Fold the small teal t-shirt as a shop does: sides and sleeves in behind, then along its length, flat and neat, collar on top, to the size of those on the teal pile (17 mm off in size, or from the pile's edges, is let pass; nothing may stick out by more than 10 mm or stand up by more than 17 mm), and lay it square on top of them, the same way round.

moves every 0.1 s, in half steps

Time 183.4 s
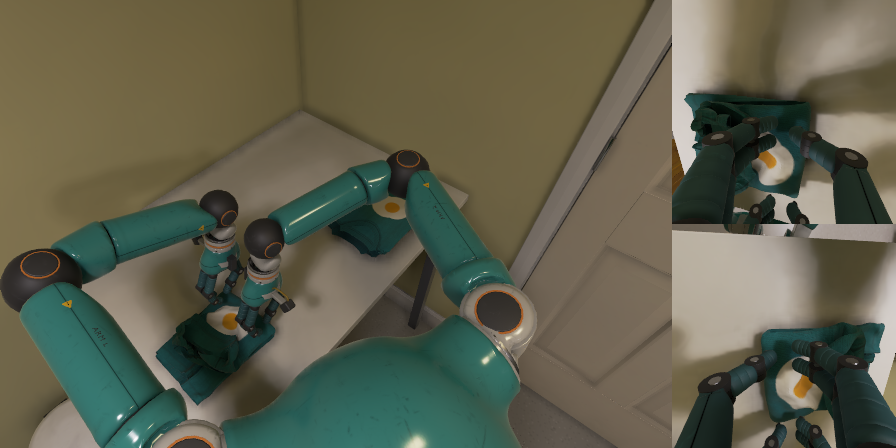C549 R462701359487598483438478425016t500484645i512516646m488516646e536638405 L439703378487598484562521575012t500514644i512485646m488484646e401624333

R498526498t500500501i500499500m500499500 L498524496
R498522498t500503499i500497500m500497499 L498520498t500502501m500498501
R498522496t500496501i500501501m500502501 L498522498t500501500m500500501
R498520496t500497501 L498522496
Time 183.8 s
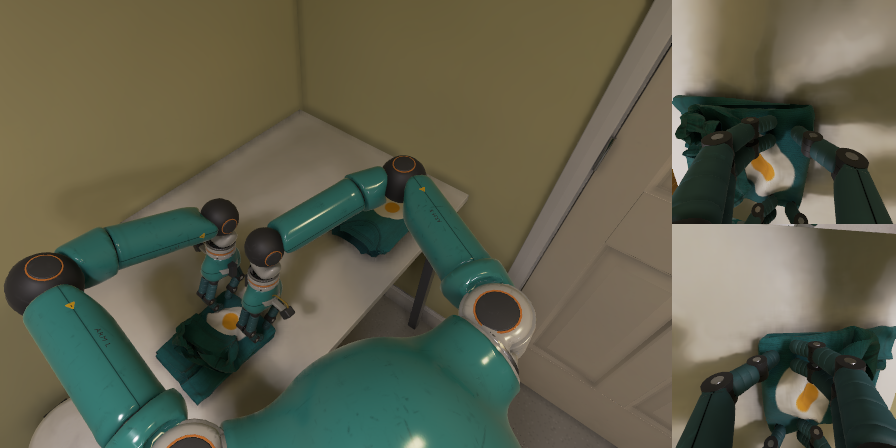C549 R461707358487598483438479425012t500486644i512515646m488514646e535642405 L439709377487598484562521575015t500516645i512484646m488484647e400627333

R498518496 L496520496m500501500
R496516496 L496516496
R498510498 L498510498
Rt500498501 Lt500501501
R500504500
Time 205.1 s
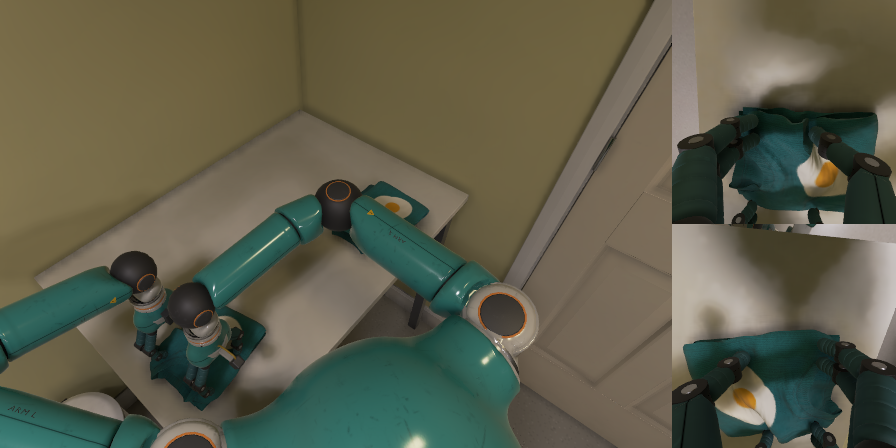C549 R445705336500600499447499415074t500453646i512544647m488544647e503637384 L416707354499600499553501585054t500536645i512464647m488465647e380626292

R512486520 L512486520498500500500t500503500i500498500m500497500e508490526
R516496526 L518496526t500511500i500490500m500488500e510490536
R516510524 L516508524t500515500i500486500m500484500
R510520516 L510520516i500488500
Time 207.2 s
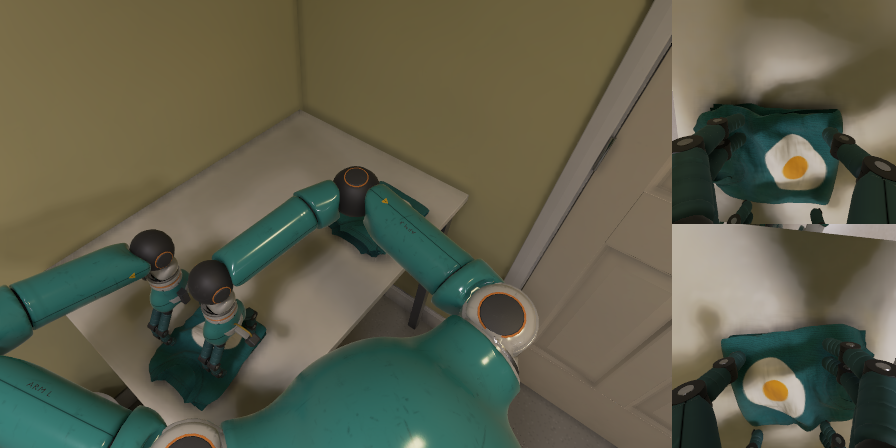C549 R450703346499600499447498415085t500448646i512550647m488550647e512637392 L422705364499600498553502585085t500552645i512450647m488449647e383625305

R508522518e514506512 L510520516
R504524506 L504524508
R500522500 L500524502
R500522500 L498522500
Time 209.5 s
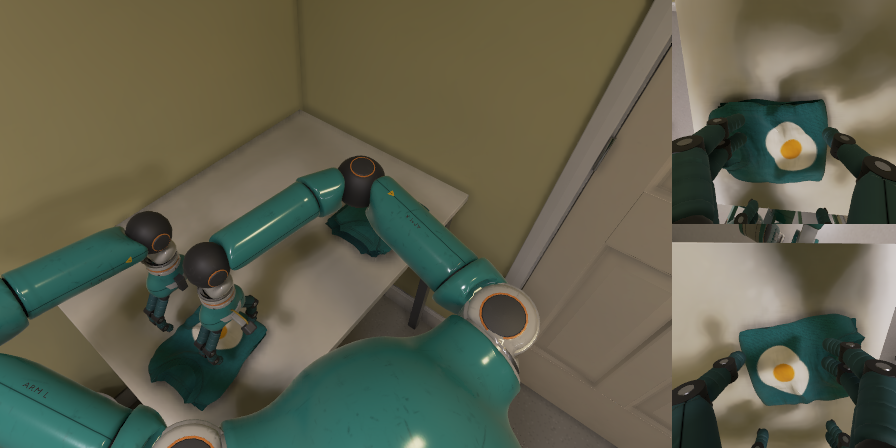C549 R450692347500600500440499420085t500449646i512550647m488550646e512630391 L423694365499600500560501580085t500552645i512450647m488450647e384621303

R494468492500508500500e496474488 L496468494500508498500e500496492
R496476494500506500500 L498476494500506500500e500488488
R498490496
L500498500
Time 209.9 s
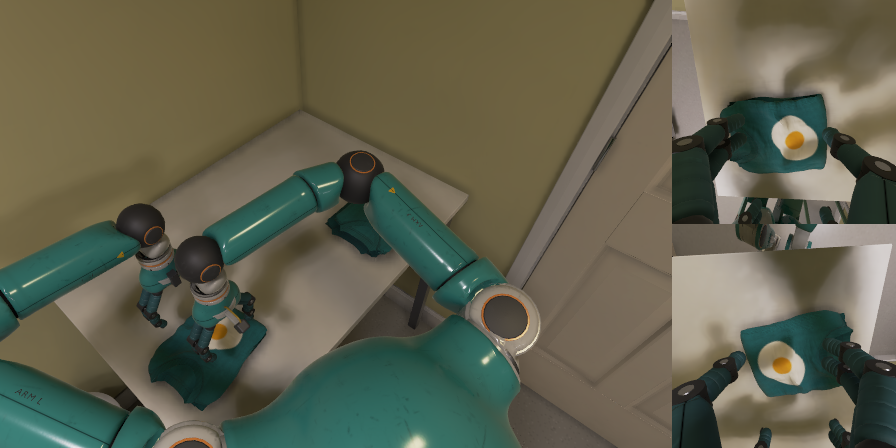C549 R450687345500600500436500423085t500449646i512550647m488550646e512626389 L423689364500600500564500577085t500552645i512450647m488450647e384619301

hold
R500500500
B501499497
B505495488
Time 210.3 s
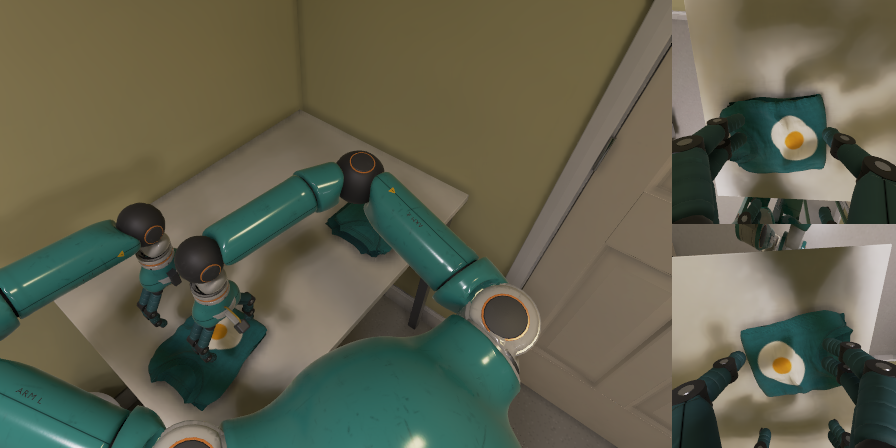C549 R450687346500600500436500423085t500449646i512550647m488550646e512626389 L423689364500600500564500577085t500552645i512450647m488450647e384619301

B510490475
B515484461
B519479449
L502500502500500500500 B523476440
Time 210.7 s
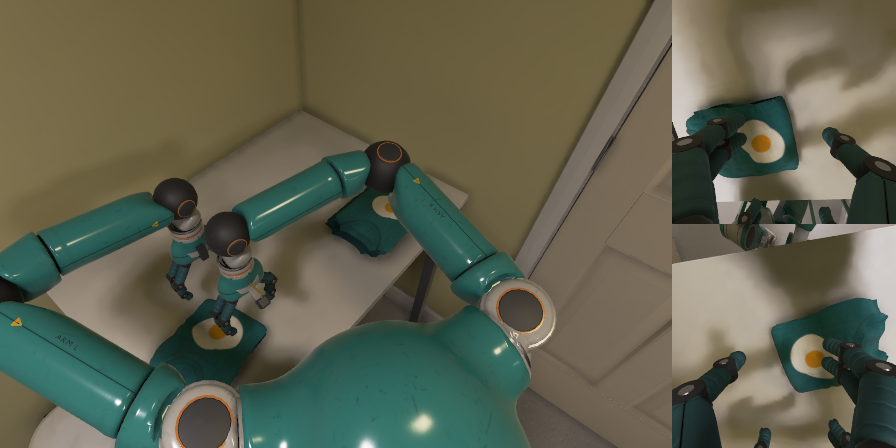C549 R460687361500600500428500431085t500449646i512550647m488550646e527626398 L436689382500600500572500569085t500552645i512450647m488450647e390619324

B526473433
B527470429
B527470428
B526471429
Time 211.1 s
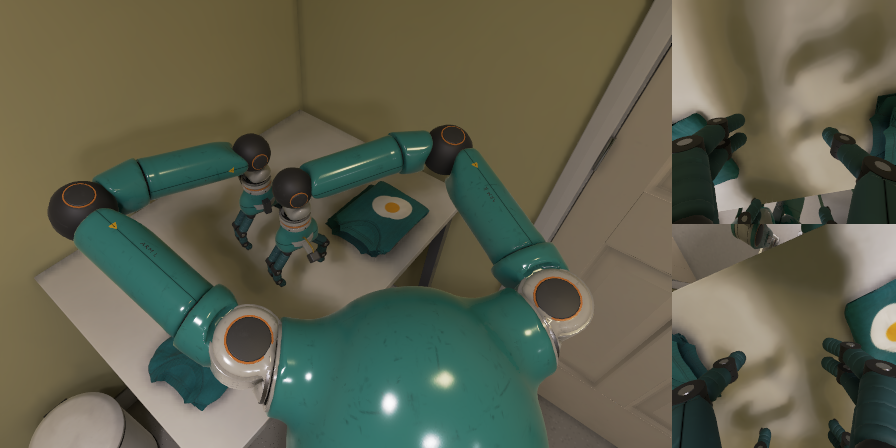C549 R482688385500600500416500445085t500449646i512550647m488550646e558626409 L462689410500600500584500555085t500552645i512450647m488450647e409619366

B524473433
B522476441
B519480451
B514485463
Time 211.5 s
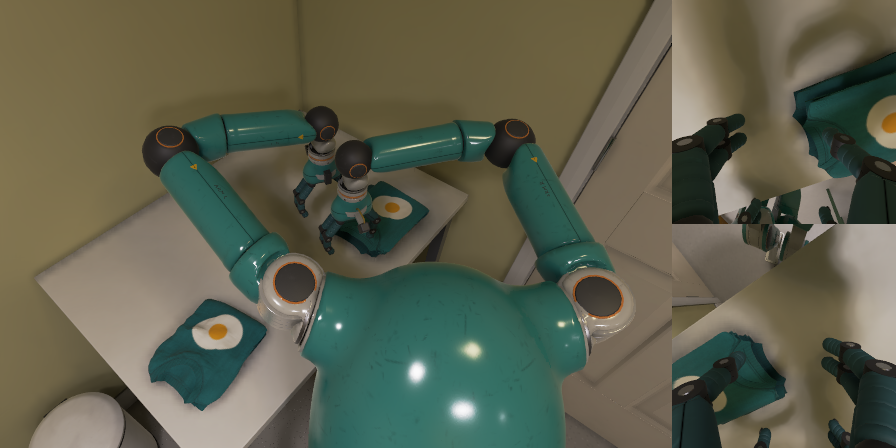C549 R509687404499600500407499463085t500449646i512550647m488550646e587626413 L494689433500600500593501538085t500552645i512450647m488450647e432619399

R498500498500500498500 B509490476
B504496490
hold
hold
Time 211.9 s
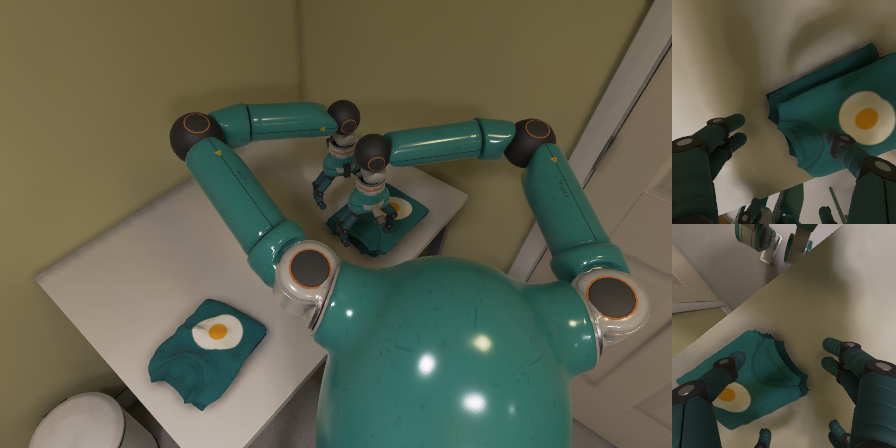C549 R518687409500600500405500468085t500449646i512550647m488550646e593626414 L505689439500600500595500532085t500552645i512450647m488450647e438619406

R516500506500496500500t500498500i500502500m500502500 L500500510500496500500t500501500i500499500m500498500 B500500499
R536500514500490500500t500497500i500504500m500504500 L504500522500492500500t500503500i500497500m500496500
R548502517500486500500 L504502530500490500500
R550502515500486500500t500497500i500503500m500504500 L502502532500490500500t500504500i500496500m500496500
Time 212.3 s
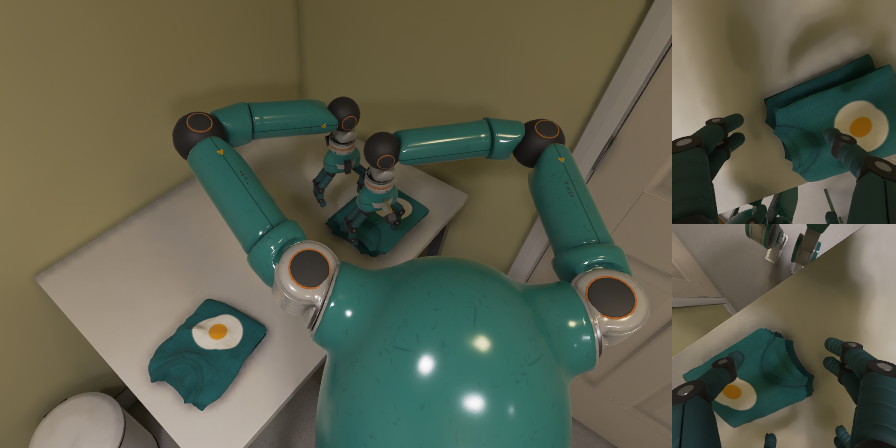C549 R523687411500600500407500464089t500447646i512552647m488552647e600627414 L505689442500600500594500535088t500553645i512448647m488448647e440619407

R552502515500484500500t500497500i500503500m500503500 L502502532500488500500t500503500i500497500m500497500
R554504519500482500500t500497500i500503500m500503500 L504502534500488500500t500503500i500497500m500497500
R558506521498482500500t500496500i500504500m500504500 L504504536500486500500t500504500i500496500m500496500
R558506521500482500500m500503500e556504495 L502506536500484500500
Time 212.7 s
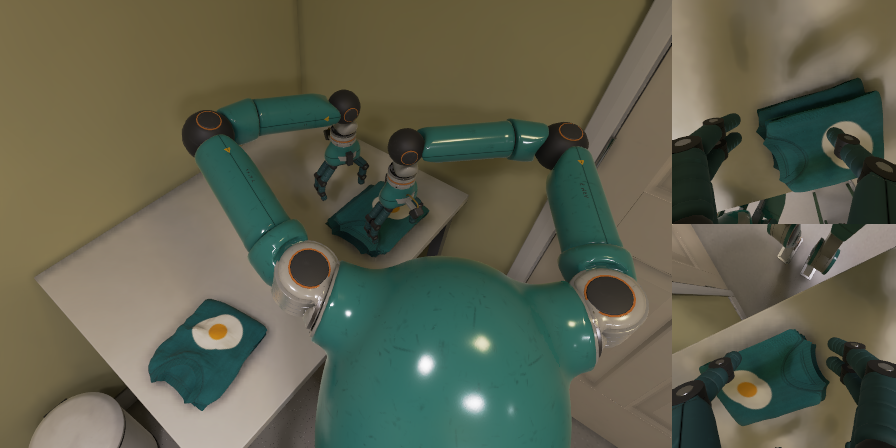C549 R537688416500600500413499451096t500443646i512556647m488556647e612629415 L506689450500600499589500545096t500557646i512444647m488444647e444620411

R556508519500480500500t500495500i500505500m500505500e554500493 L502508536500484500500t500505500i500495500m500495500
R554508517500478498500t500497500i500503500m500503500 L504508534500484500500t500503500m500497500
R552510517500478498500t500494500i500506500m500506500 L504510532500484500500t500505500i500495500m500495500
R548510517500478500500t500497500i500503500m500503500 L502512530502484500500t500503500m500497500
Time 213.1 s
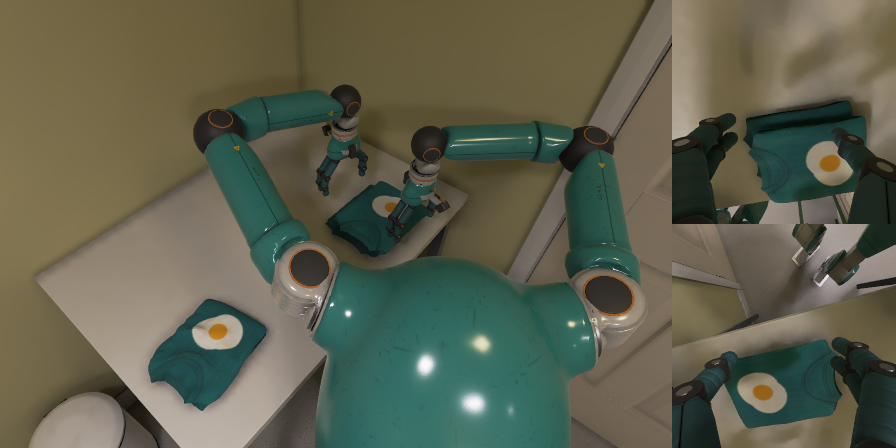C549 R549690420500600500422500437106t500438646i512561647m488561647e624630413 L507691458500600499583501556106t500562646i512439647m488439647e447622414

R544512516500478500500t500494500i500506500m500506500 L502514528502484500500t500506500i500494500m500494500e516500510
R538514514500476500500t500498500i500503500m500503500 L502514524500482500500t500503500i500497500m500497500
R532516512500476500500t500494500i500507500m500506500 L504512520500482500500t500506500i500494500m500494500
R526516510500478500500t500497500i500503500m500503500 L502516516500482500500t500503500i500497500m500497500
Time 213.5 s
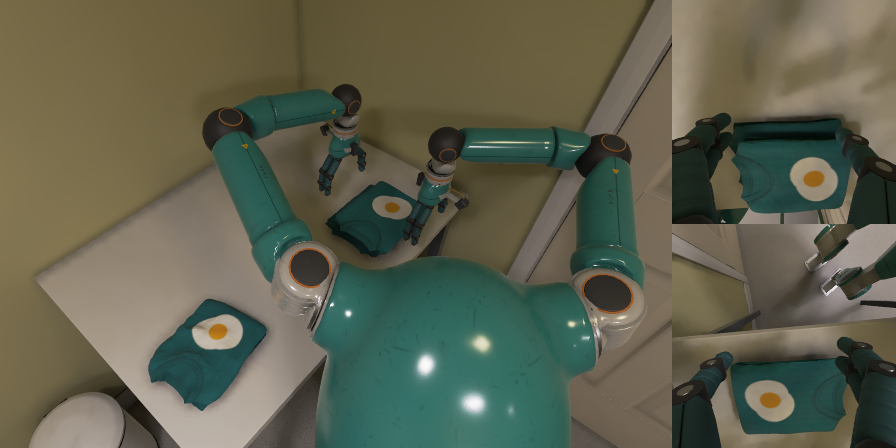C549 R557693423500600500434500425117t500433646i512567647m488566647e632633411 L507694463500600499575501566117t500568646i512434647m488434647e451623416

R516516506500478500500t500493500i500506500m500506500 L502516510500484500500t500506500i500494500m500494500
R510516504500478500500 L500518506500484500500
R504518502500486500500 L500520504
R502522502 L500522502500496500500
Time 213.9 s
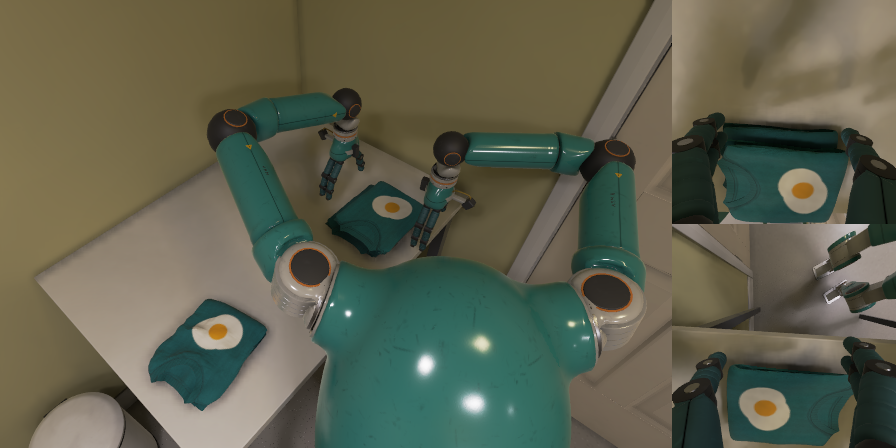C549 R560696424500600500446500416126t500426646i512572647m488572647e635636410 L508698465500600499567501574126t500573645i512428647m488428647e452625418

R500526502 L502526500
R498530500 L502530498
R498532500 L502532498
R500532500 L502532500
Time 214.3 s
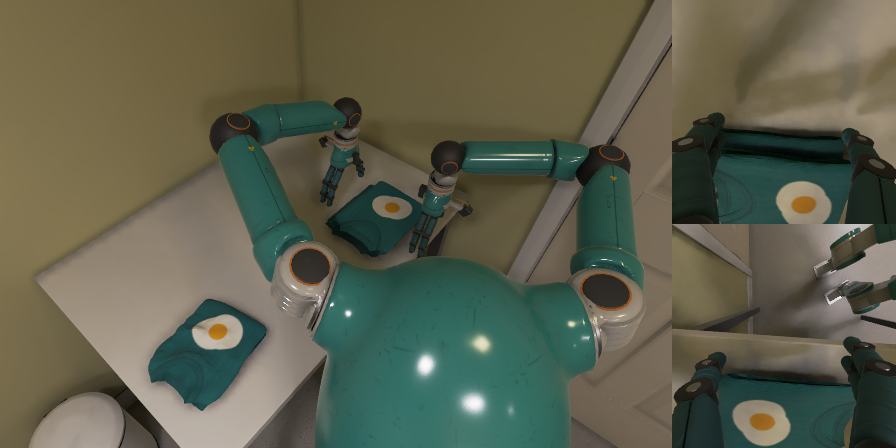C549 R560702424500600500446499416126t500426646i512573647m488573647e634640411 L508704465500600499567501574126t500574646i512427647m488428647e452627419

R500532502 L502532498
R498530502e496510502 L502530498
R498526500 L502526498
R498522500 L502522498
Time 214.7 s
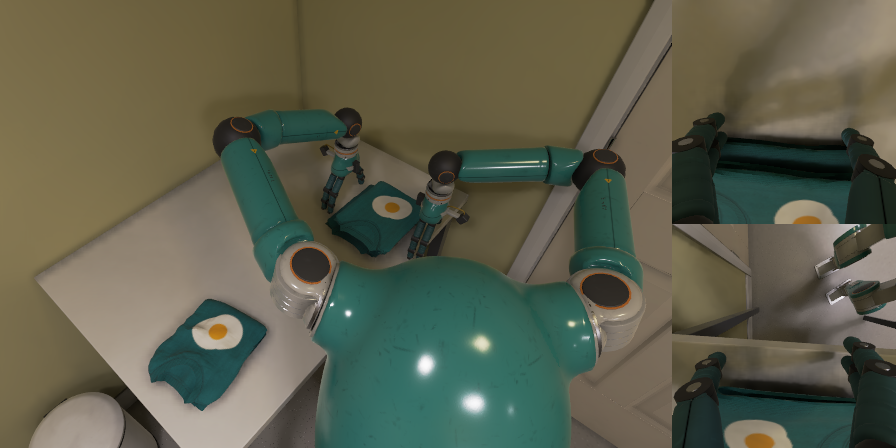C549 R560710425500600500446500416126t500426646i512573647m488573647e634643411 L508711465500600499567501574126t500574646i512427647m488428647e453630420

R498514500 L500514500
L500506500m500501500
hold
hold
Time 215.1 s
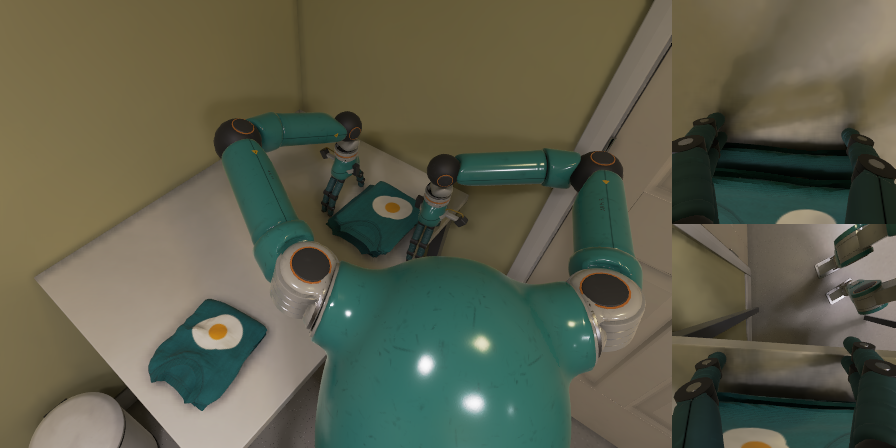C549 R559712425500600500446500416126t500426646i512573647m488573647e633644412 L508713464500600499567501574126t500574646i512427647m488428647e453631420

R500500502 L502500498
L504500498
R498500502 L504498498
L506498496
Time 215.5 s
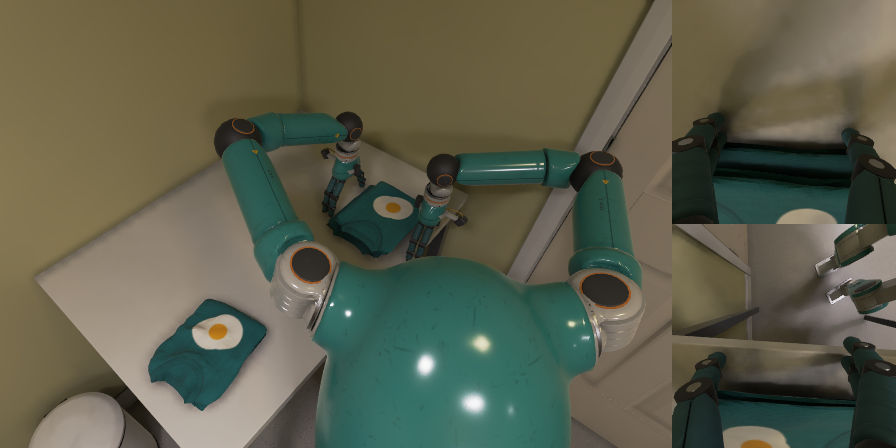C549 R559712425500600500446500416126t500426646i512573647m488573647e633644412 L509713464500600499567501574126t500574646i512427647m488428647e453631420

R498500502 L506500494
R498500502 L506500496
R496500502 L506500496
R496500502 L508500494
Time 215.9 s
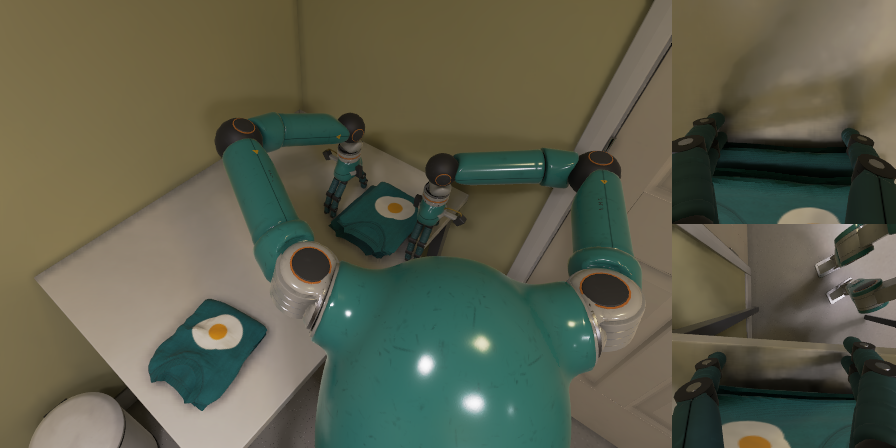C549 R559712426500600500446500416126t500426646i512573647m488573647e633644412 L511713463500600499567501574126t500574646i512427647m488428647e454631420

R498500502 L508500494
R498500502 L508500494
R496500502 L508500494
R496500502 L506500494
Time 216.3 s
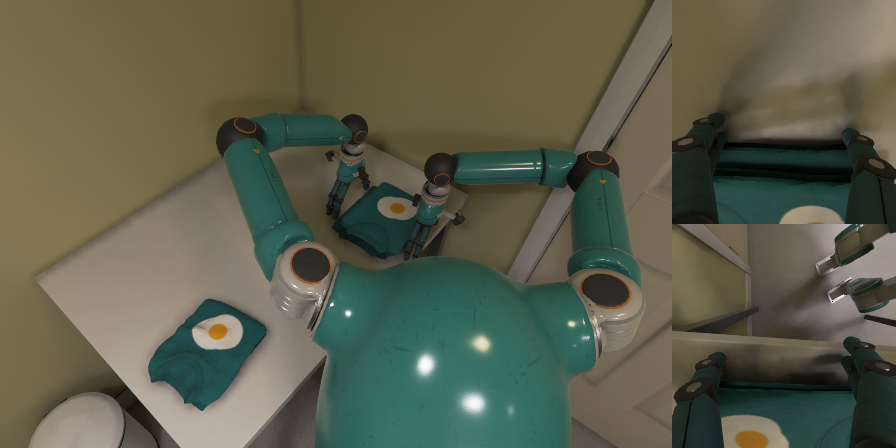C549 R558712426500600500446500416126t500426646i512573647m488573647e632644412 L512713462500600499567501574126t500574646i512427647m488428647e454631420

R498500504 L506500494
R498500504 L508500494
R496500502 L508500494
L506500496
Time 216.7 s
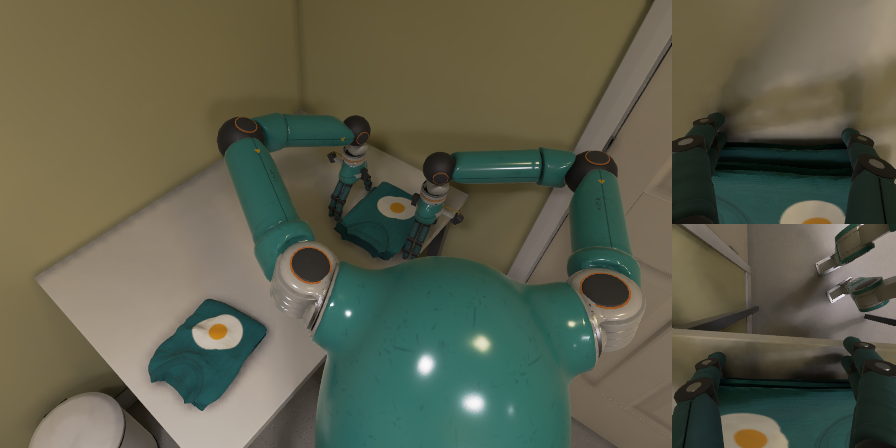C549 R557712427500600500446500416126t500426646i512573647m488573647e631644412 L513713460500600499567501574126t500574646i512427647m488428647e455631421

R498500502 L506500496
R498500502 L506500496
R498500502 L504500496
L504500496
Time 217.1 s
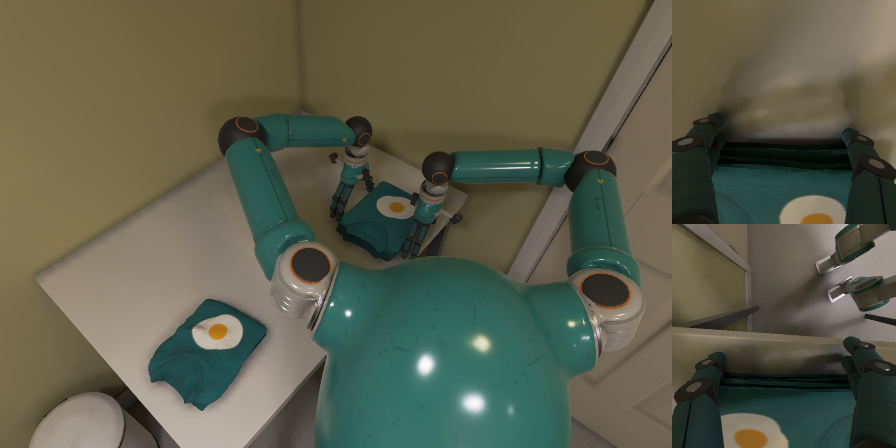C549 R557712427500600500446500416126t500426646i512573647m488573647e631644413 L515713459500600499567501574126t500574646i512427647m488428647e455631421

hold
Lt500499500
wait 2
R498500500
R498500502 L502500498
R498500502
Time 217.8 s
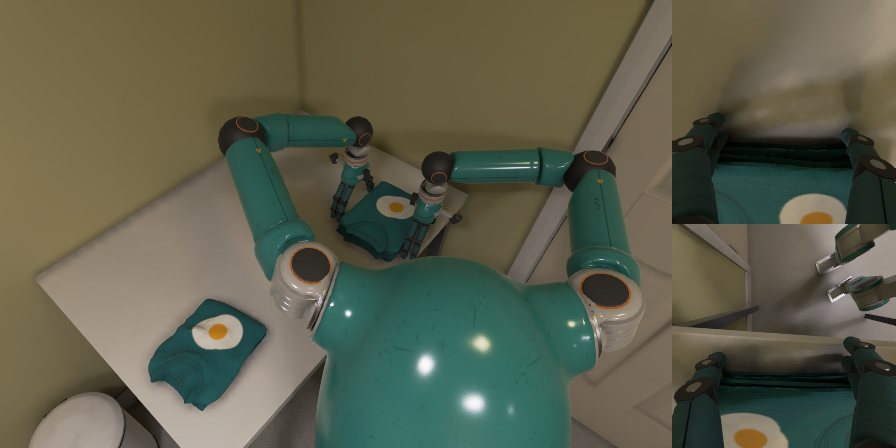C549 R557712427500600500446500416126t500426646i512573647m488573647e631644413 L515713459500600499567501574126t500573645i512427647m488428647e455631421

R498500502 L502500498
L504500498
R498500502
Rt500501499
Lt500501500
